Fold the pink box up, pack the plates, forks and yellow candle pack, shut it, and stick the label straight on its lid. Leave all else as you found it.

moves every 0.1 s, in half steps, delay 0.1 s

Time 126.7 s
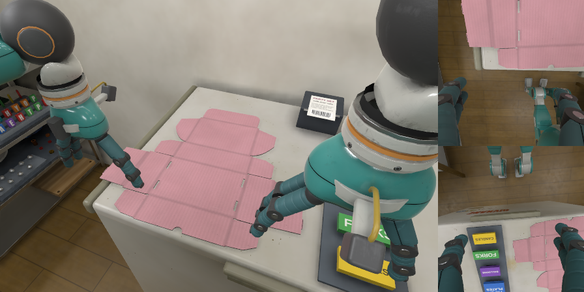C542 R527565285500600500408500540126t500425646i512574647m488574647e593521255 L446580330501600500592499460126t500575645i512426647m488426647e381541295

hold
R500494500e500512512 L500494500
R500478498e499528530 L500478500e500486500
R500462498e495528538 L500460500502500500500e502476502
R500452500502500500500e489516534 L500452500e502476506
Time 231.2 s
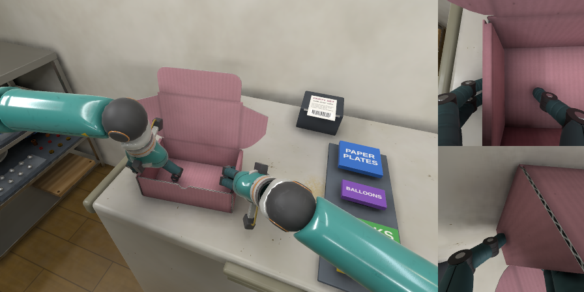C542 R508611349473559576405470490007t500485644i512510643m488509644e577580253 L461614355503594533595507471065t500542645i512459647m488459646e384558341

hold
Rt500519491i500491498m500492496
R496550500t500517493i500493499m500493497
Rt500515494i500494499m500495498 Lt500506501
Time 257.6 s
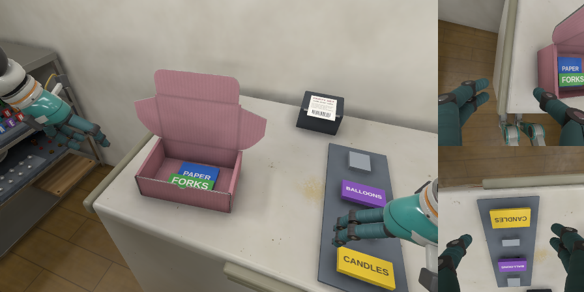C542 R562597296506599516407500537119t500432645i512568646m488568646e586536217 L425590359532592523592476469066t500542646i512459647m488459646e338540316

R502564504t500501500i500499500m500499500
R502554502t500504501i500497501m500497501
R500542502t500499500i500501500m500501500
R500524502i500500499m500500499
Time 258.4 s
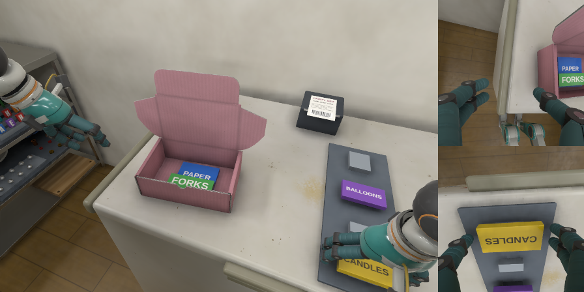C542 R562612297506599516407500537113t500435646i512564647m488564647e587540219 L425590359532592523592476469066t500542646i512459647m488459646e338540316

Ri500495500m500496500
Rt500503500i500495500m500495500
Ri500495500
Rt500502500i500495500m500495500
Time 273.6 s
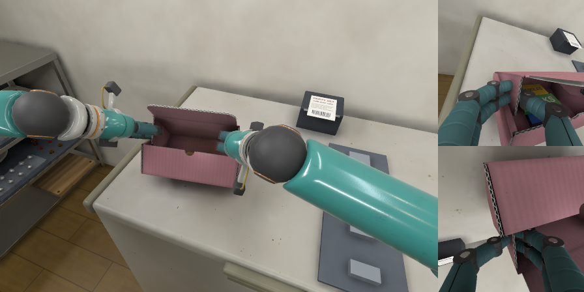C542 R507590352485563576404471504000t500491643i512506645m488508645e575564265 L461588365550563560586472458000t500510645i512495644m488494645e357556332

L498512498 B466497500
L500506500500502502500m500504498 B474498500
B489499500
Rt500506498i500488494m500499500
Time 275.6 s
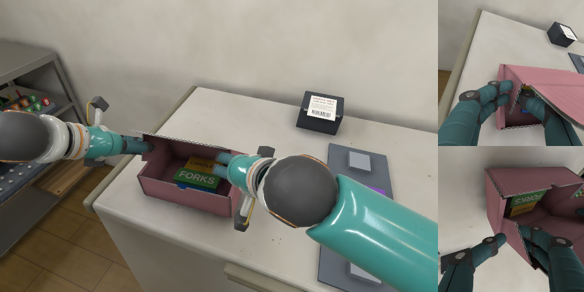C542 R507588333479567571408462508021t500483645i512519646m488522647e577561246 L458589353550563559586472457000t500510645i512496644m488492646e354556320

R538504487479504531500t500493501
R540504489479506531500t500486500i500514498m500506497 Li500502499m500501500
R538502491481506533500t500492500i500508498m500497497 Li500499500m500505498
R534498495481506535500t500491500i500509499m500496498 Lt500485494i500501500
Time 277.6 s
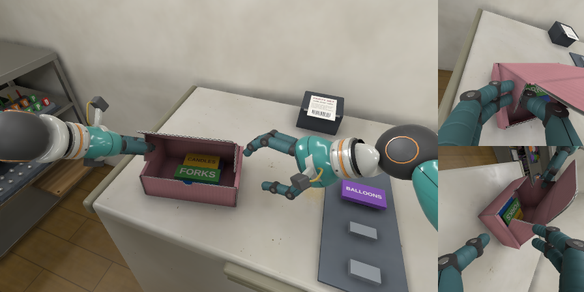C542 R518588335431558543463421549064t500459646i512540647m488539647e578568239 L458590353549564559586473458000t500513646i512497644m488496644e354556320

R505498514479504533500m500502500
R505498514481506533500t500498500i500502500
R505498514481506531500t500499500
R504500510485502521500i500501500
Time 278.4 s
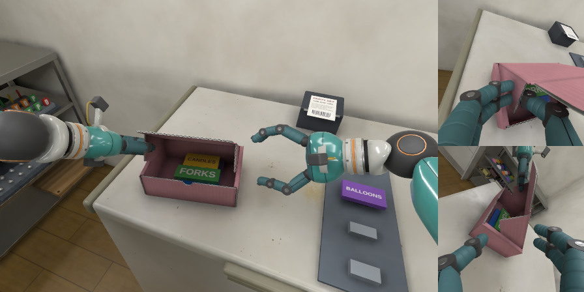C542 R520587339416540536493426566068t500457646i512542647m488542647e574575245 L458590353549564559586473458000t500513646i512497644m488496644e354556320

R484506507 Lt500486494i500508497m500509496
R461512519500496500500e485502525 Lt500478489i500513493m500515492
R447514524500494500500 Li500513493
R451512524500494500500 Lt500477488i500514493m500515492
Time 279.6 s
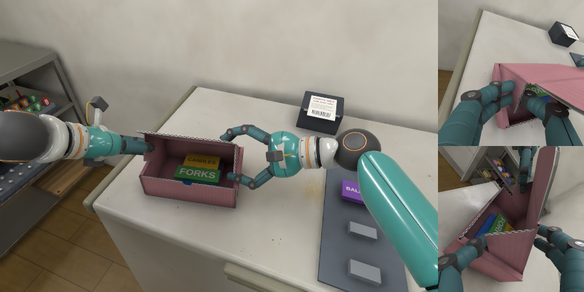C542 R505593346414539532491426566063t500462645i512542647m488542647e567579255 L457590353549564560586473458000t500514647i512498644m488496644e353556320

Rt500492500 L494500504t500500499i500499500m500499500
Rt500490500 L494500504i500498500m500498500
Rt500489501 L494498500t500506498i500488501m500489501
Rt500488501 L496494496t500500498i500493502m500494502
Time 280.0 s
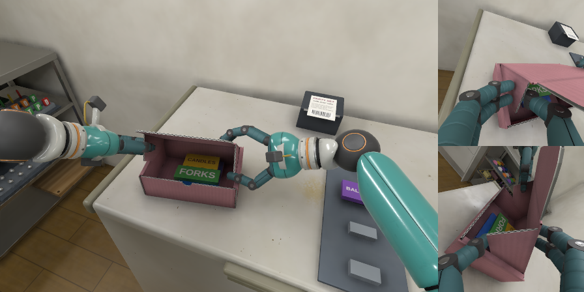C542 R505593346414540532491426567063t500463645i512543647m488542647e567579255 L457589353549564559586473458005t500518647i512496644m488495644e353556319

R502518502t500487501 L501488484498500502500t500505497i500487502m500487502
Rt500486500 L507480470494500502500t500501498i500493502m500493502
Rt500486500 L497478472492498504500t500507499i500488501m500489501
Rt500485500 L477482485488498506500t500502501i500494501m500494501
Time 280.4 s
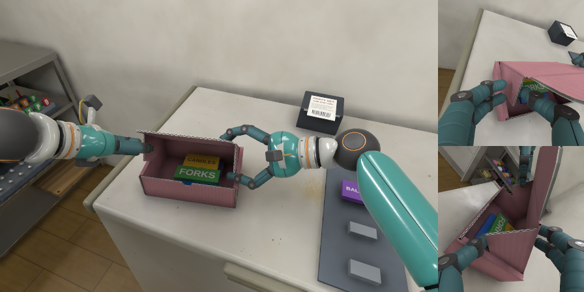C542 R504593346414540532491426567064t500461645i512543647m488542647e567579255 L456587349549565558587473458021t500522645i512484646m488484646e353554319

Rt500484500 L462484497486498507500t500505501i500491500m500491500
Rt500484500 L456484504484498507500t500501501i500496500m500496500
Rt500483499 L464476513482498507500t500505500i500493500m500493500
Rt500483499 L475466519482498507500t500502500i500497500m500498500
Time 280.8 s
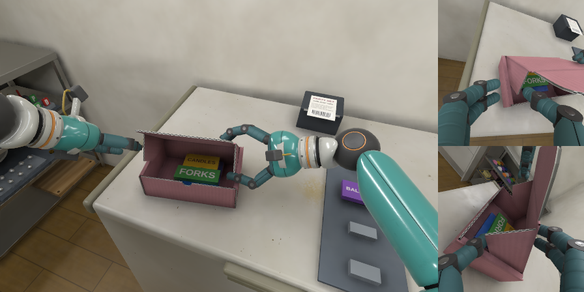C542 R505593347414540532491426567066t500460646i512543647m488542647e567579255 L448583348544574551589473463035t500527645i512475646m488475646e347547316

Rt500482499 L489454526482498507500t500506500i500493500m500493500
L497448530482498509500t500502500i500498500m500498500
Rt500482499 L507450526482498509500t500506500i500494500m500493500
L517458517482498507500t500502500i500498500m500498500
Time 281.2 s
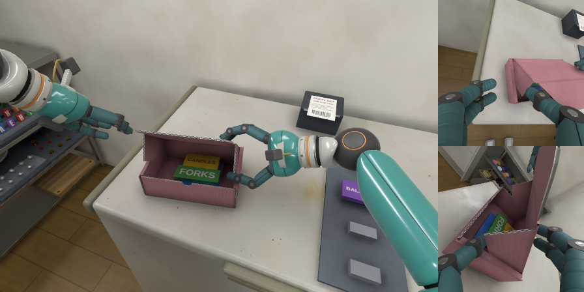C542 R504593347414540532491426566067t500459645i512543647m488542647e567579255 L446572353538582542591474468044t500531645i512470646m488470647e352543318

Rt500481499 L532474501484498507500t500506500i500494500m500494500
L547488484486498505500t500502500i500498500m500498500
Re500512494 L557498474488498506500t500505500i500495500m500495500e563488524
Rt500481498 L557500472488498506500i500496500
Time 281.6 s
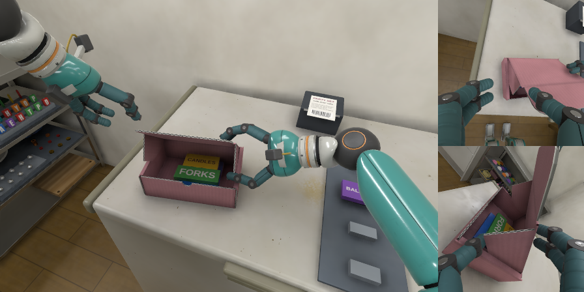C542 R504593347414540533491426566067t500458646i512543647m488542647e567579255 L453568351534588532593474472053t500536645i512465646m488465647e365540324

L541502481492498504500
Rt500480498 L520502493
Lt500501500
hold
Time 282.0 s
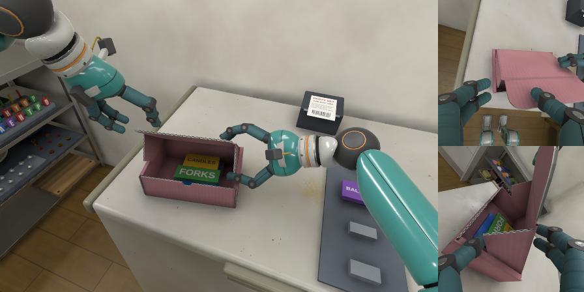C542 R504593347414539533491426566068t500457645i512543647m488542647e567579255 L460568347531591528594476475059t500539645i512462646m488462647e371540326

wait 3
Rt500480498
hold
hold
L496512490
R502524496 L493524478500502502500
L493532474
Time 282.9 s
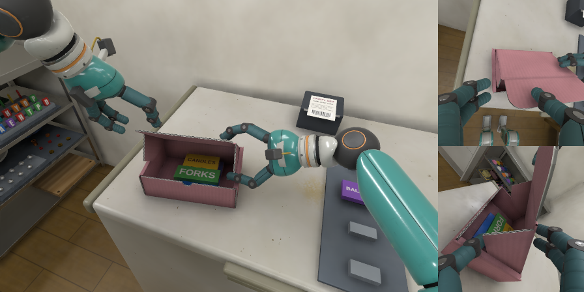C542 R504593347414539533491426566069t500457645i512543647m488542647e567579255 L460569346532591528593475474060t500539645i512462646m488462646e370540326

L495536476
L497540480
L499546486
L500550494
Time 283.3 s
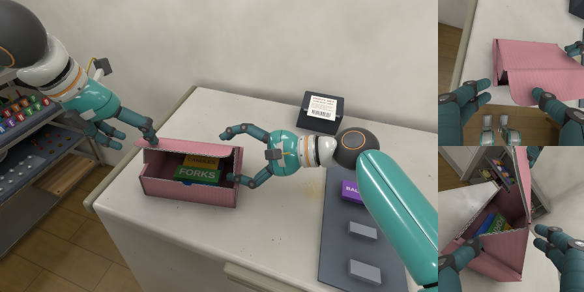C542 R504593347414539533491425566070t500456645i512543647m488542647e567579255 L458576341532590528593475474061t500540645i512462646m488462646e367544325

Rt500482499 L502550504
Rt500483499 L504546512t500498500
L503542516
R504522496 L505536520
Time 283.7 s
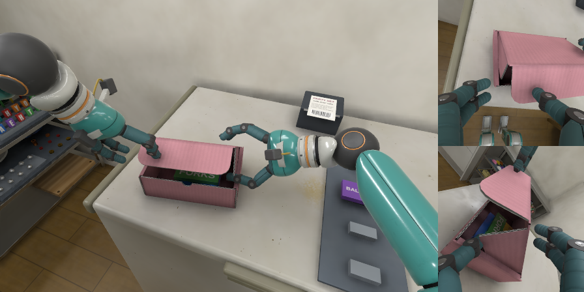C542 R504593347414539533491425566070t500456645i512543647m488542647e567579255 L458583341532590528593475474061t500540645i512462646m488462646e366547325

Rt500484499 L505530522t500502501i500495500m500495500
L506510510t500503501
L504490494t500504501
Rt500484499 L504474488t500508500i500494500m500493500
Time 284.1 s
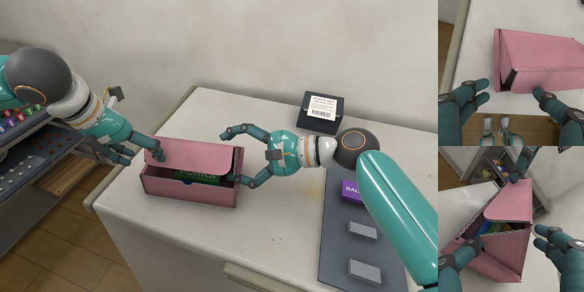C542 R504593347414539533491425566069t500456645i512543647m488542647e567579255 L459588344532591528593475473066t500542646i512459646m488459647e366549325

Rt500485499 L506468490t500509500
L508462496t500508499i500496500
R502520496i500501500m500501500 L508454502t500506499i500497500m500497500
R502510492 L508454506t500502500
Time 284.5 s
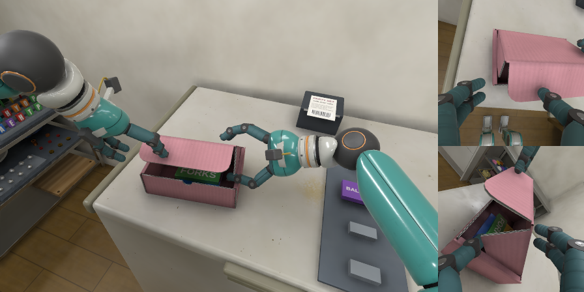C542 R504593347414539533491425566069t500456645i512543647m488542647e567579255 L460581342531591528593476473080t500550646i512454647m488453647e368546326

R504500488500500498500 L510460506t500501500i500496500m500496500
R515492485500502500500m500501500 L510476504
R525490485e517488481 L508492504t500501500i500496500m500496500
R531490485502500500500t500496499 L508502504t500502500i500496500m500496500
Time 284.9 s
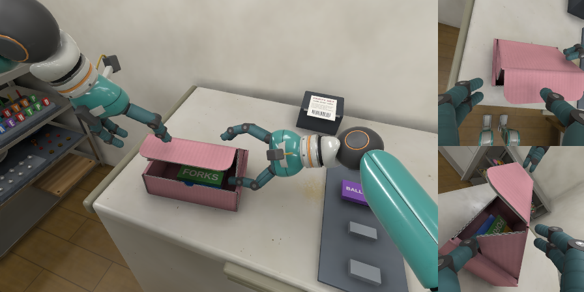C542 R506591345415540533491426566079t500447645i512543647m488542647e568578253 L462573343531591528593476474086t500553645i512450647m488450647e371542326

R534492487504498496500t500504500i500496500m500496500 L508502504t500502500
R534498499506494492500t500517501i500495500m500495500 L508504502t500504500i500495500m500496500
R532502513511490486500t500517501i500495500m500495500 L506502502t500503500i500497500
R527504527515486481500t500514500i500495500m500495500 L506502504t500505500i500495500m500495500
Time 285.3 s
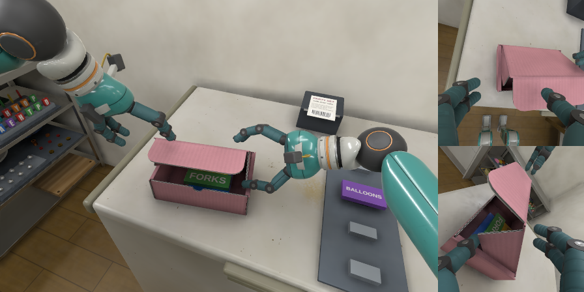C542 R513590343415542533488425564075t500449645i512541647m488540647e571576251 L463573343531591528593476474092t500555645i512446647m488446647e373543327

R525508535519484477500t500498500i500498500m500499500 L506502504t500503500i500497500m500497500
R523510539521482475500t500508499i500487499m500491499 L508504502t500505500i500495500m500495500
R523512541519482475500t500521496i500477496m500482496 L508504502t500503500i500497500m500497500
R523512541519484475500t500531492i500473494m500476494 L508504504t500506500i500494500m500494500
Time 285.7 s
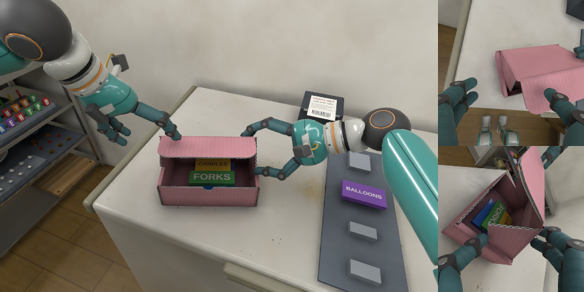C542 R518591350419551529469420552062t500458646i512539647m488536646e566572259 L465573344531591528593476474101t500560646i512441647m488441647e374543327

R521512539519484475500t500521494i500481495m500484496 L508502504t500503500i500497500m500497500
R515514539519484475500t500515496i500482496m500485497 L508502502t500505500i500494500m500495500
R508516542521484475500t500487506i500509504m500512505 L508502502i500497500m500497500
R500520546521484475500i500514505 L506502502t500505500i500495500m500494500
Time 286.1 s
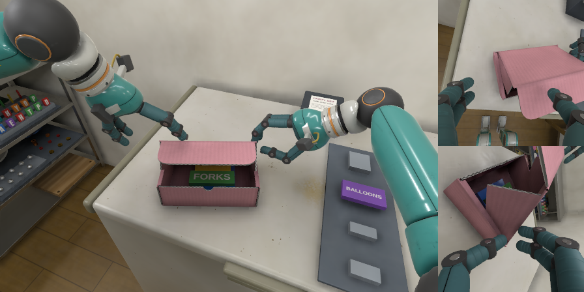C542 R523594358425561527449422535011t500487639i512517642m488513641e558567269 L466574345531591528593476473112t500565646i512436647m488436647e376543328

R492520548519482475500i500514504 L506502502t500503500i500498500m500497500
R488520548519484475500i500505501 L508502504t500505500i500495500m500495500
R486522548521484475500 L508502504t500503500i500497500m500498500
R484522543519486479500 L508502502t500504500i500495500m500496500
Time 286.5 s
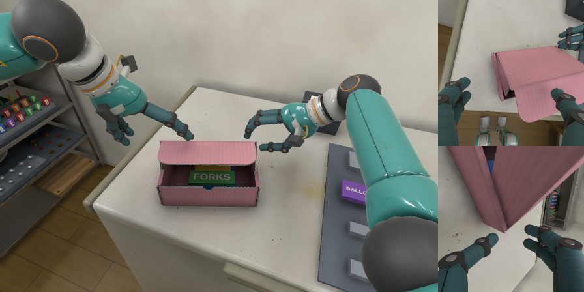C542 R522599370435571528430431514039t500472646i512528647m488527647e541560282 L468574345531591528593476474125t500572645i512429647m488429647e378543328

R485518531513490482500e408462541 L506502502t500503500
R491510516506496490500e441474524 L504502502
Re480492507
hold
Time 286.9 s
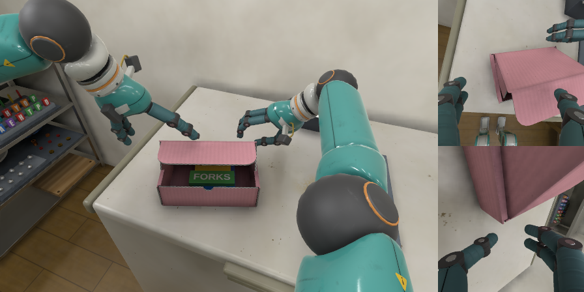C542 R519602375441575529422437504040t500471646i512528647m488527647e529555287 L469575346531591528593476474126t500575645i512426647m488426647e379544328

R502500500500500500500
hold
hold
hold
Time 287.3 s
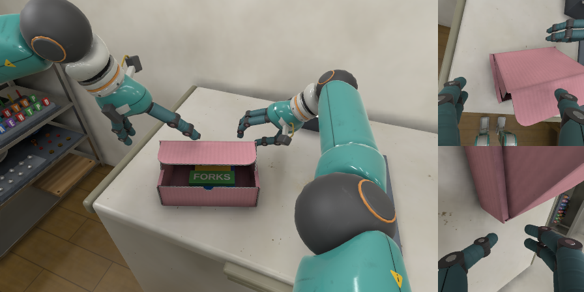C542 R520602375441575529422437504040t500471646i512528647m488527647e529555287 L469575346531591528593476473126t500575645i512426647m488426647e379544328

L498500498
hold
hold
hold
R478512509502498498500
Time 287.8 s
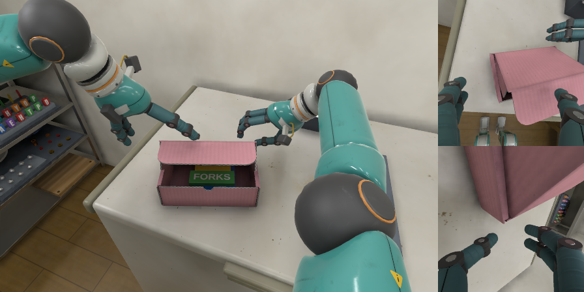C542 R520602375441575529422437504040t500471646i512528647m488527647e529555287 L469575346531591528593476474126t500575645i512426647m488426647e379544328

R455524514502498496500e496524502
R442528512502498496500e518538495
R446522506e530542487
R466514499
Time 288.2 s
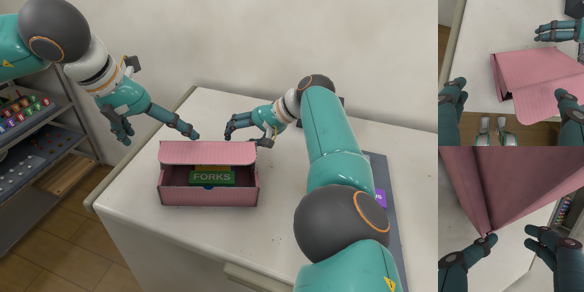C542 R510607377442576529421439502040t500471646i512528647m488527647e530559287 L469575346531591528593476474126t500575645i512426647m488426647e379544328

hold
L500500500500500498500
hold
L500500500
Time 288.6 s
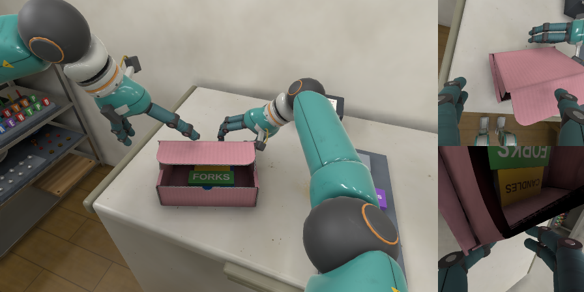C542 R507608377442576530421439502040t500471646i512528647m488527647e533563285 L469575346532591528593476474126t500575645i512426647m488426647e378544328

Le498490498
Re498498502
hold
L500504500
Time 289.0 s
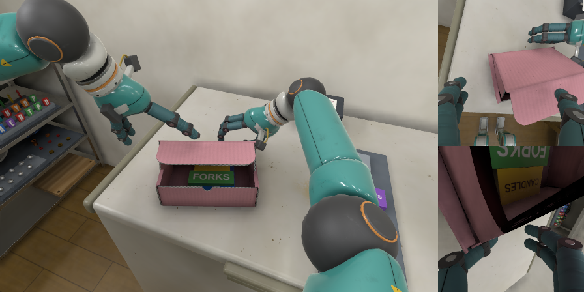C542 R507608377442576530421439502040t500471646i512528647m488528647e532562286 L469575345532591528593475474126t500575645i512426647m488426647e378543328

R512498498
R530502493502502500500
R546502488504502498500
R553502486506502498500
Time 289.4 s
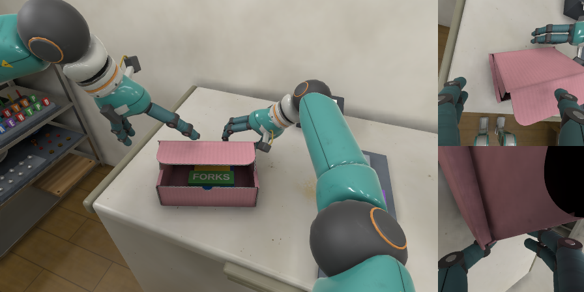C542 R512608376442576531421439502040t500471646i512528647m488528647e535563285 L469575346532591528593475474126t500575645i512426647m488426647e378543328

R547502484506502500500
R537502481504504500500
R527500477
R515500473498502500500
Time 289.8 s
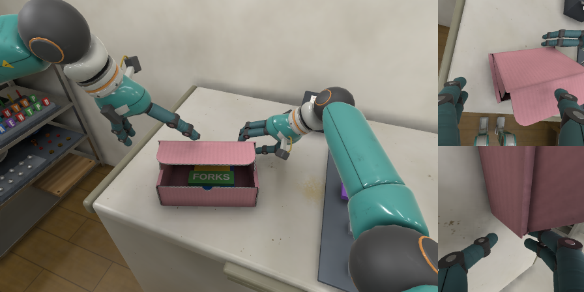C542 R521608372444575535420440502040t500471646i512528647m488528647e548568277 L469575346532591528593475473126t500575645i512426647m488426647e378543328

R507500468496502502500
R505502466496504502500e543508466
R505502466
R505502464496502500500
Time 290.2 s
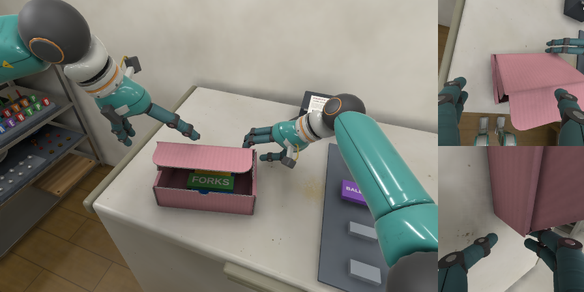C542 R523609366444575535421439505040t500471646i512528647m488528647e554570272 L469575346532591528593475473126t500575645i512426647m488426647e378543328

R505500466496504500500
R505500466
R503500474498502502500
R502500488
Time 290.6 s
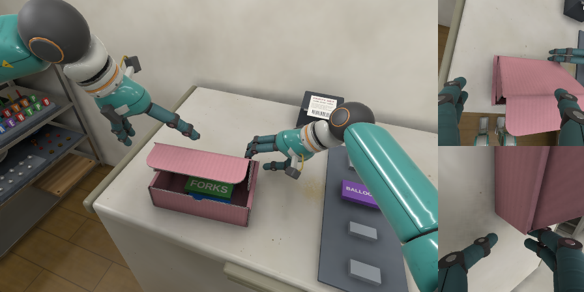C542 R524609358445576534421439508040t500471646i512528647m488528647e562571264 L469575346532591528593475473126t500575645i512426647m488426647e378544328

hold
hold
hold
R486498505500502500500 L513502482500506500500
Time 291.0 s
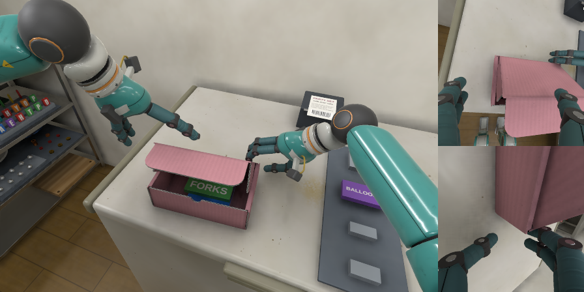C542 R524609357444576534421439508040t500471646i512528647m488528647e563571264 L469575346532591528593475474126t500575645i512426647m488426647e378544328

R472496513 L523506463500512500500
R467496515500502500500 L528508457500514500500
R472498513500504500500 L528510459500512500500
R480500503 L519518473500508500500
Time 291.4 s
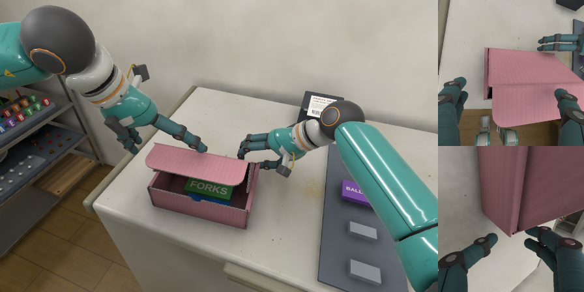C542 R518608360445576535422439510040t500471646i512528647m488528647e560571266 L474576337534591525591476465126t500575645i512426647m488426647e382544329

R488500496 L509528486
L502534496
R500500498 L502534502
L502536510
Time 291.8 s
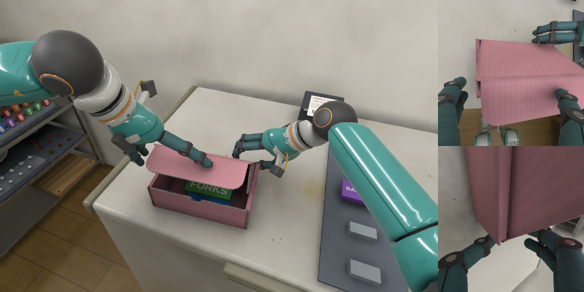C542 R516608360445576535422439510040t500471646i512528647m488528647e560572266 L476582335535591524590475464126t500576645i512426647m488426647e383547329

L503536514t500498501
L504536512e500510500
L500540508t500496502
L498540504t500495502
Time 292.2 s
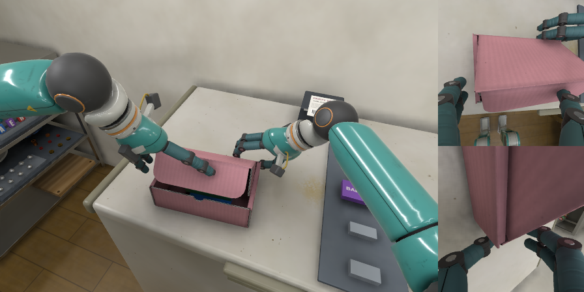C542 R516608360445576536422439510039t500471646i512527647m488528647e560571266 L476589336536590524589474462126t500579644i512426647m488426647e381551329

L498542500t500494503
L498542500t500493503
Ri500501499 L498542500t500492503
L498540500t500491503
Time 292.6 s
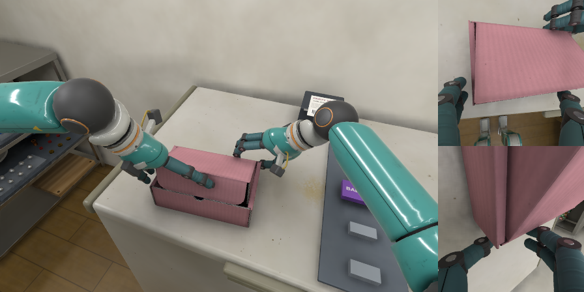C542 R516608360445576536422439511039t500471646i512526647m488528647e560571266 L476597335536590523589474462126t500578644i512426647m488426647e380555329

Ri500502500 L498538500t500491503
L498526504t500492503
Ri500503501 L498510506t500493503
hold
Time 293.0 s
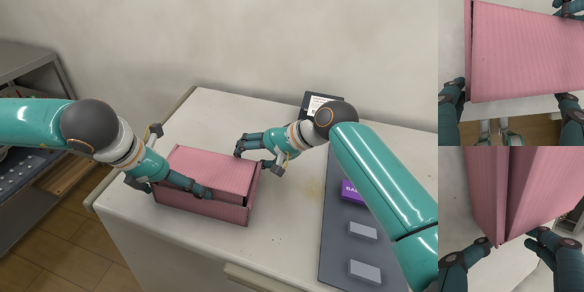C542 R517608360445576536422439511038t500471646i512526646m488528647e560571266 L476602333536590523589474462126t500575645i512426647m488426647e380558329

Ri500504501
Ri500504500
L496496498
L492488488t500495502
L490472492496498504500
